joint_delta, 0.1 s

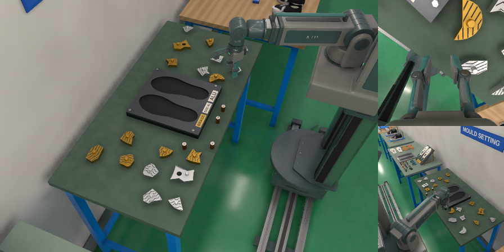R joints -23 92 7 4 0 -92 -22, 483 186 937, 0 0 -100, 71 -71 0, 33. Torso joints 659. Base. Camera 223 1315 2009, 24 -57 -79, -92 -38 -1

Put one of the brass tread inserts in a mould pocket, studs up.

R516528516516500471485500
